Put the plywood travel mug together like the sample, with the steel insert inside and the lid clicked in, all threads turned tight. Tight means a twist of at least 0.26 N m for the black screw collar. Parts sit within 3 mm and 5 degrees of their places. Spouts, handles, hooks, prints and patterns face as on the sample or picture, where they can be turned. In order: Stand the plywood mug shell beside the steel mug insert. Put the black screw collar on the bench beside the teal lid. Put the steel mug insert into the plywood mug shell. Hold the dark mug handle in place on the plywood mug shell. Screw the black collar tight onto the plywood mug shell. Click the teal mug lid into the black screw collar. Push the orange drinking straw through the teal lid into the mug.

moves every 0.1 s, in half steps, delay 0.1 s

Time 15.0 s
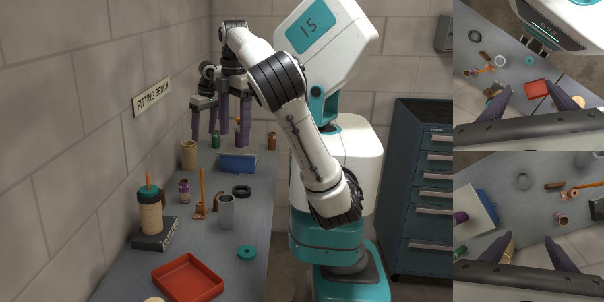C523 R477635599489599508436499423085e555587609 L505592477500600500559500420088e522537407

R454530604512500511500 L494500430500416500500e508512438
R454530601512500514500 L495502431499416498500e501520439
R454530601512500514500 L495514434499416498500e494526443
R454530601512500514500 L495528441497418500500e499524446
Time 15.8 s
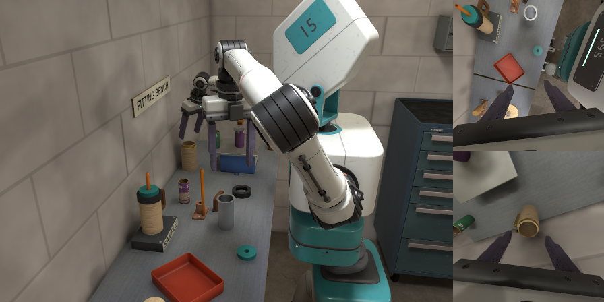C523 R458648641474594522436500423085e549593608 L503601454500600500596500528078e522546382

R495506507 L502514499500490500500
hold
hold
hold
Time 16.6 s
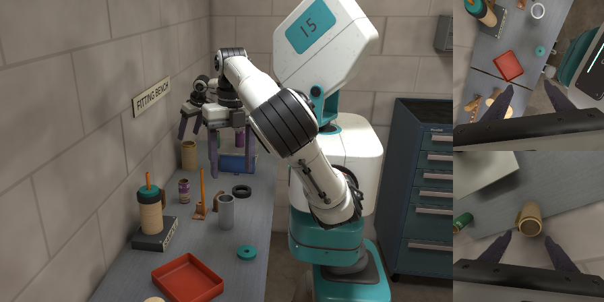C523 R457651643472593523436500423085e548594608 L503604453500600500594500535078e522548381

R503546495
R503540497
R502524499
R499510498
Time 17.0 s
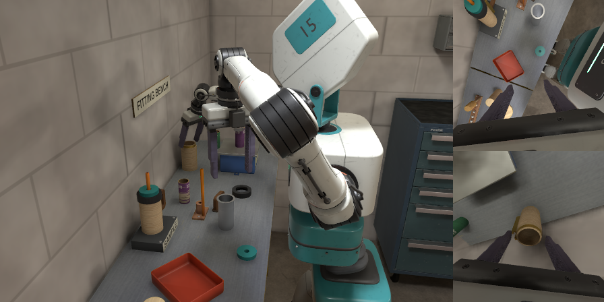C523 R458659642472593523436500423085e549597609 L503604453500600500594500534078e522548381

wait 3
R500500500500500500460
R500500500500500500460
R500500500500500500460
hold
hold
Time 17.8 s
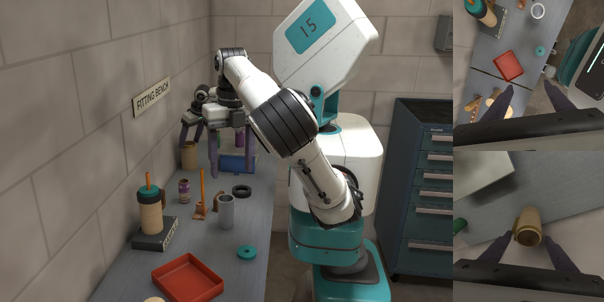C523 R458660642472593523436500423085e549597609 L503604453500600500594500534078e522548381

R500500500500500500460
R500500500500500500490
R500500500500500500490
R499494496500500500490
R500484487
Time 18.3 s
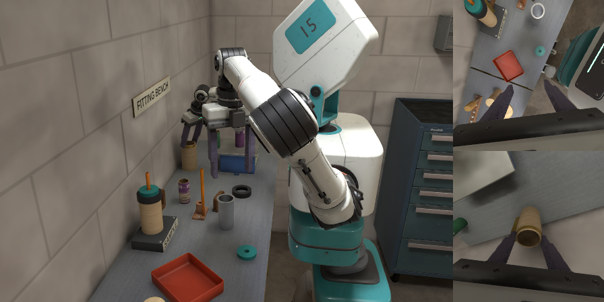C523 R458660641472593523436500423063e549597609 L503604453500600500594500534078e522548381

R499468464
R499454433
R499448412
R500450403e502472496
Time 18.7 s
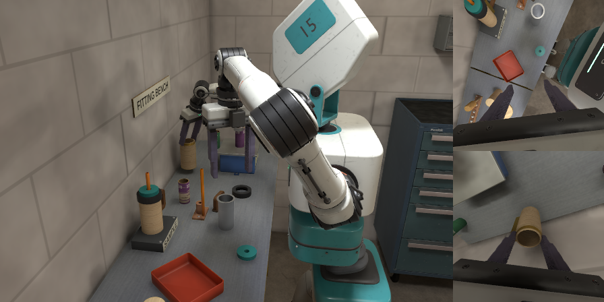C523 R457652631472593523436500423063e551595609 L503604453500600500594500534078e522548381

R500454403
R499458402
R498460400499498498500
R499458399
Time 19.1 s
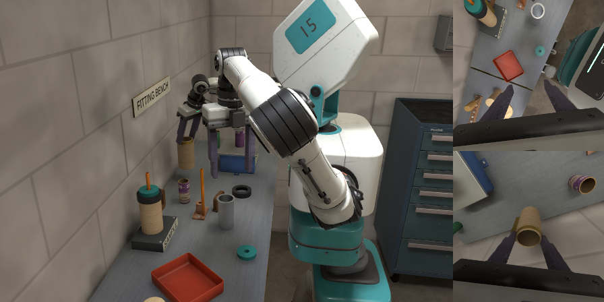C523 R457642609472593523436500423063e550590608 L503604453500600500594500534078e522548381

R501460398
R499462399
R501466401e467468473
R502470399500498500500e467466470
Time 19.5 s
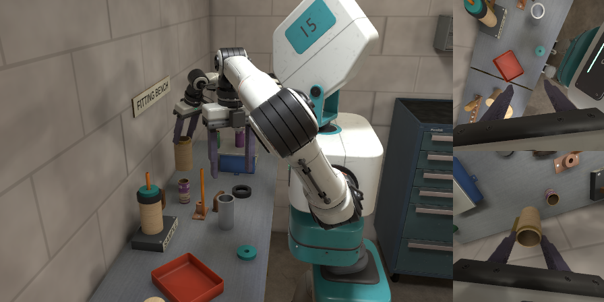C523 R457634587472593523436500423063e544585604 L503604453500600500594500534078e522548381

R504474395
R505478394
R507484396
R511492394
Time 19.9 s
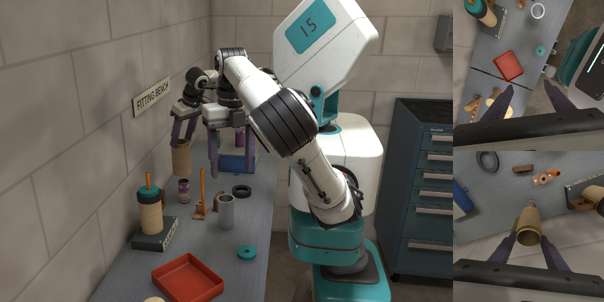C523 R458629564472593523437500422063e536578596 L503604453500600500594500534078e522547381

R513498393
R517500395e463476450
R519500395e466474447
R525500396498498501500e468478446
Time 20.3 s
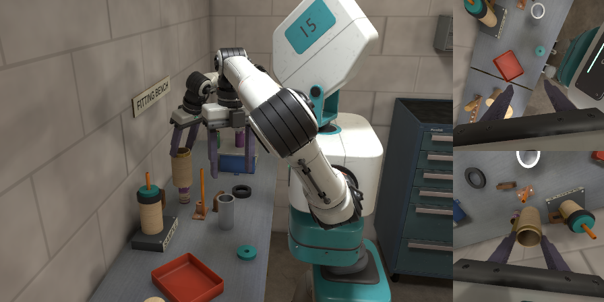C523 R462628541472593523437500422063e527573586 L503604453500600500594500534078e522548381

R532502398e470482445
R536510400499498498500e470484442
R541524409
R546542418
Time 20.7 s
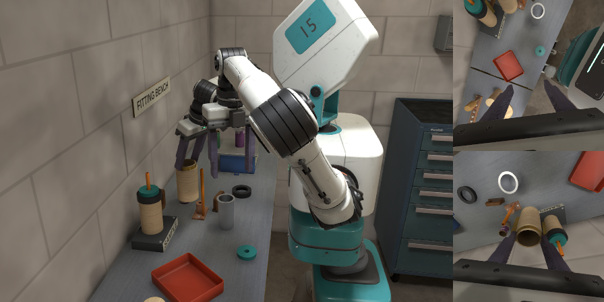C523 R469630518472593523438500422063e520569573 L503604453500600500594500534078e522548381

R550560432
R553572448
R550582461
R546586467500498500500
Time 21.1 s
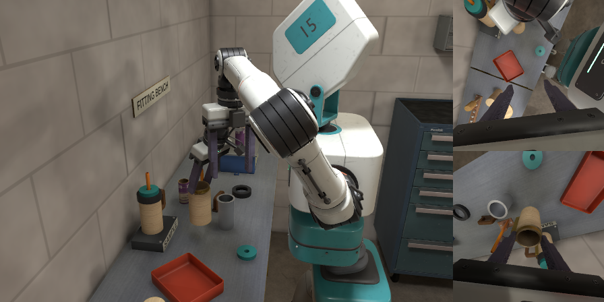C523 R480644504472593523438500422063e514570563 L503604453500600500594500534078e522548381

R536576475
R521554485
R510532494
R504518499 L500500500
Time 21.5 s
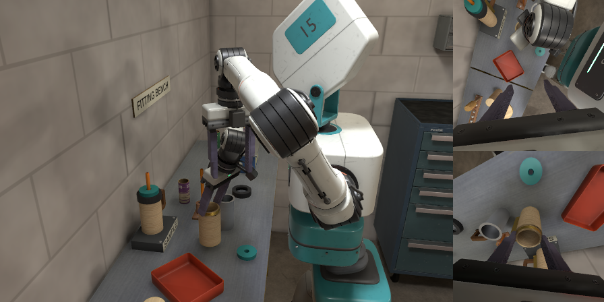C523 R487659500471593522439500421063e509576557 L503604453500600500594500534078e522548381

hold
hold
R500502500500500500532
hold
hold
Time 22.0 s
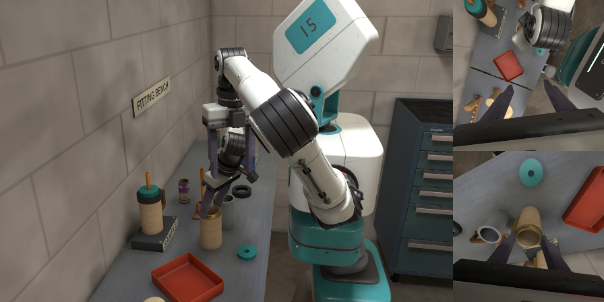C523 R487660500471593522439500421063e508577557 L503604453500600500594500534078e522548381

hold
hold
hold
R500496500
R501482504500504500500
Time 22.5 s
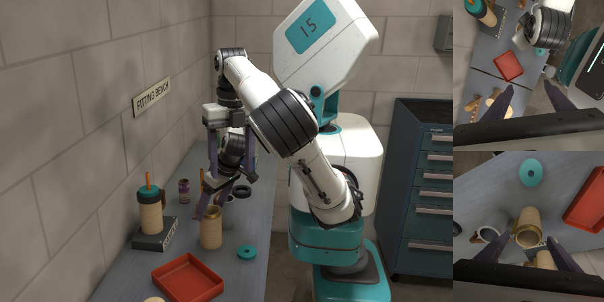C523 R487660499471593522439500421095e508578557 L503604453500600500594500534078e522548381

R503464513499512498500e513476510
R515448540496536495500
R528442565492562494500
R536460587489576493500
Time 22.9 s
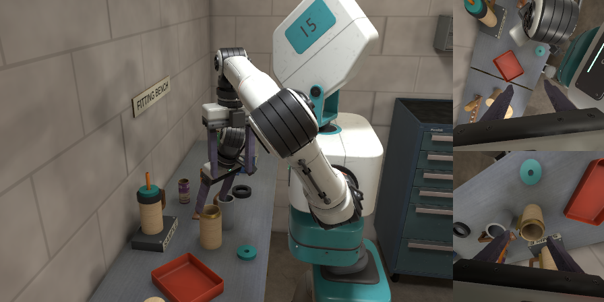C523 R489653504476594524429500430095e511573560 L503604453500600500594500534078e522548381

R539482600489578493500
R540496604491578495500e556504592
R540500602490578498500e567508593
R538506599489580499500e575520593
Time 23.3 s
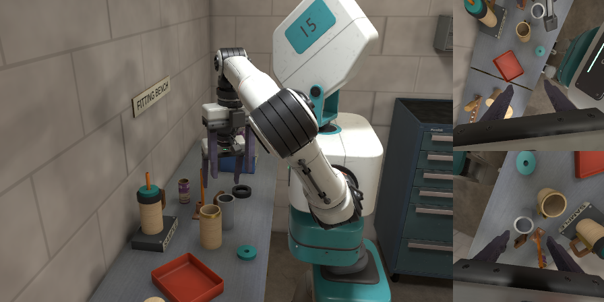C523 R497648525495597525402500482095e522572579 L503604453500600500594500534078e522548381

R538516599490580501500e583530590
R535530596491578502500e588542583
R533544590491576505500e594550575
R529554585492578506500e596558566
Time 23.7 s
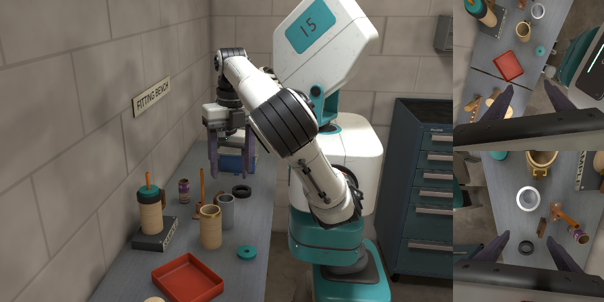C523 R505651546507599515409500542095e540579600 L503604453500600500594500534078e522548381

R528558583492578506500e603560555
R527562582494578508500e605560542
R524564582496578511500
R523564577498574510500
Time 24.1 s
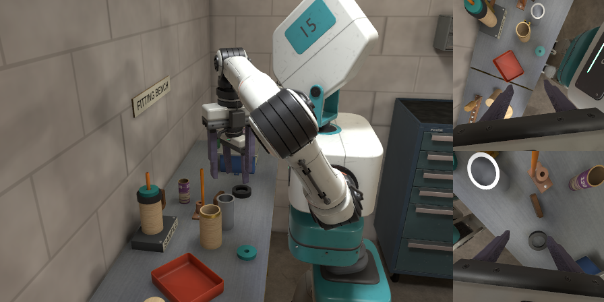C523 R512664565507600503449501586095e563593612 L503604453500600500594500534078e522548381

R521560569498566510500
R513542547501544507500
R506524523503518503500
R502510509
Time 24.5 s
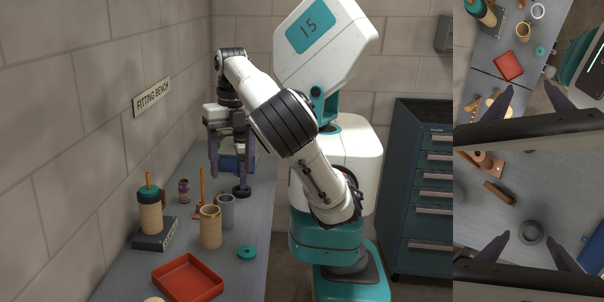C523 R516676579500600499494501600095e582604614 L504604453500600500594500534078e522548381

R500502503500500500500
R500500500
hold
hold
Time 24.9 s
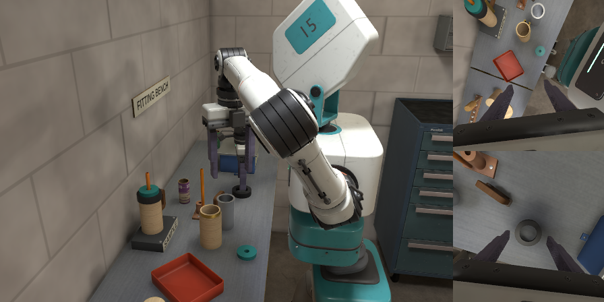C523 R516678580500600500496500600095e583604614 L503604453500600500594500534078e522548381

R499510498
R499522498
R500536500
R500546500
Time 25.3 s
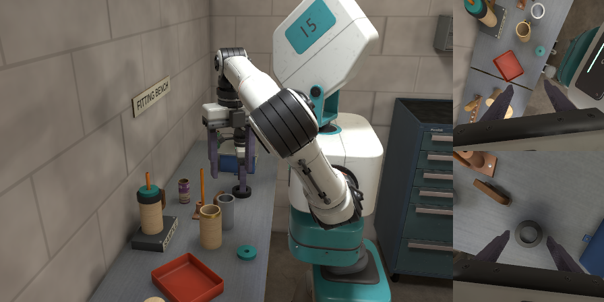C523 R516681580500600500496500600095e582604614 L503604453500600500594500534078e522548381

R500538500
R500524500
R500510500
R500502500
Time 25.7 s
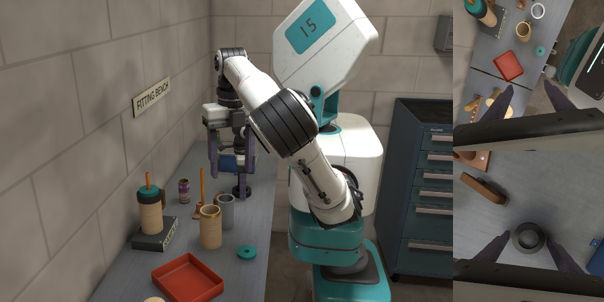C523 R516688580500600500496500600095e581605615 L503604453500600500594500534078e522548381

R500500500
hold
R500500500500500500480
hold
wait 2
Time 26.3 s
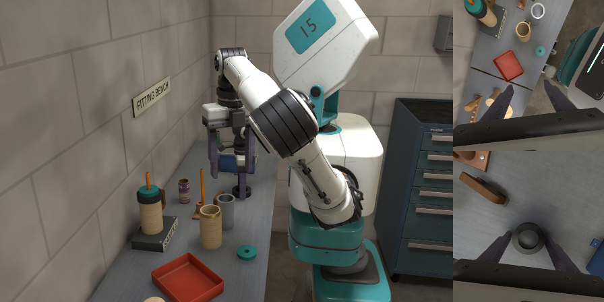C523 R516688580500600500496500600078e581605614 L503604453500600500594500534078e522548381

R499498498
R498484494
R497464484500502500497
R495440465500502500497
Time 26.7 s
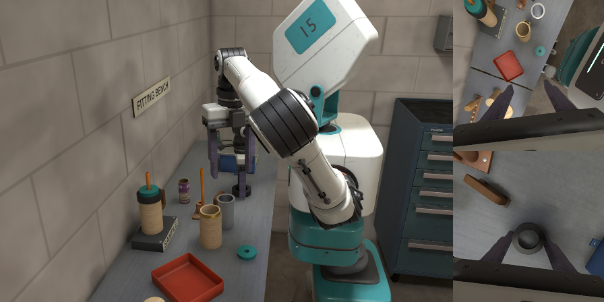C523 R516686579500600500496500600077e581605615 L503604453500600500594500534078e522548381

R489422446500502500497
R489416436500504500500
R489420431
R486426423500504500500e432446487
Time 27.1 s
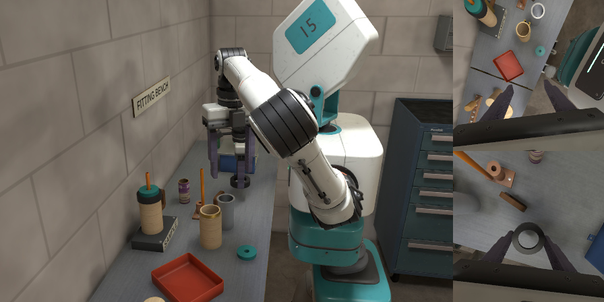C523 R514669567499600500499500600077e574600614 L503604453500600500594500534078e522548381

R483434418e421438477
R484446409499504498500e416438468
R483460402499504498500
R481474399499504498500
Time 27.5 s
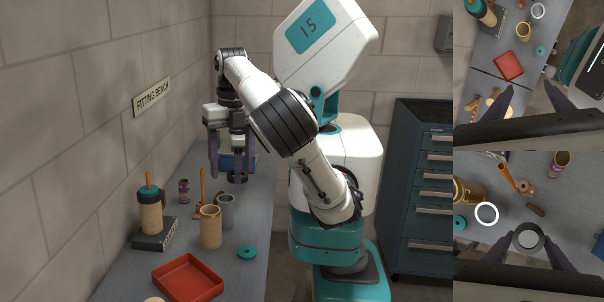C523 R510656548500600501502499600077e557588610 L503604453500600500594500534078e522548381

R481486396
R480496394498504501500
R481500393498504501500e416464424
R480500394497504500500e424468415
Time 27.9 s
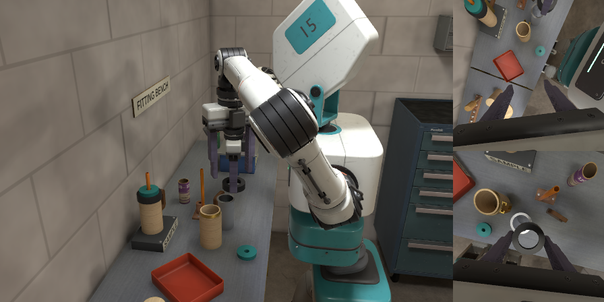C523 R506653525500600501505499600077e536577596 L503604453500600500594500534078e522548381

R479500393497504500500
R479500393
R480502394498502501500
R480506394498504501500
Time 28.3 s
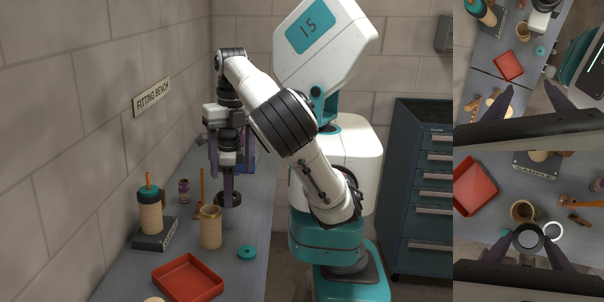C523 R502653501501600501507499600077e520572576 L503604453500600500594500534078e522548381

R481510396498504501500
R482528403498504501500
R483552418498504501500
R488576448
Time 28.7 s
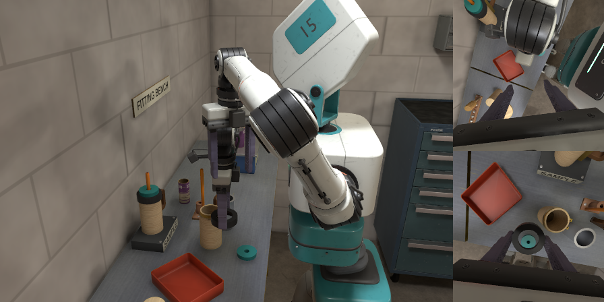C523 R498657479501600501510499599077e510572553 L503604453500600500594500534078e522548381

R491596474497504503500
R495604491e482544478
R497600500498502501500e484542484
R498576501
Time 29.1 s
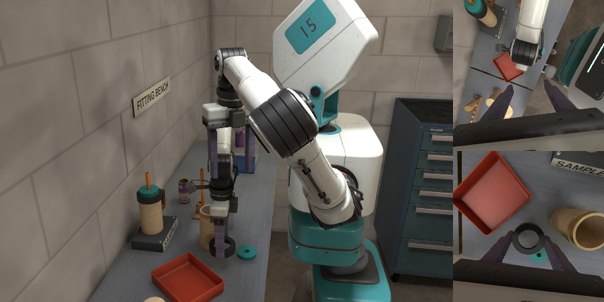C523 R497678474500600500513500599077e504582543 L503604453500600500594500534078e522548381

R500550503500502500500
R500526503
R500512500
hold
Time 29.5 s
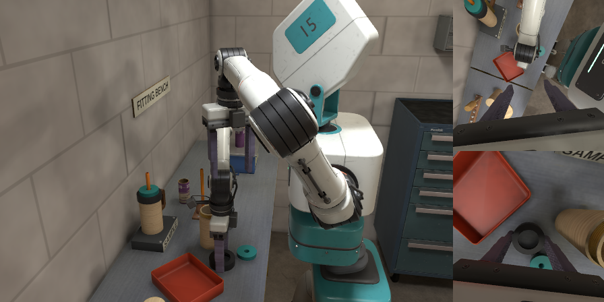C523 R497688474500600500514500599077e502588541 L503604453500600500594500534078e522547381

hold
hold
R498500501500500500517
hold
R500500500
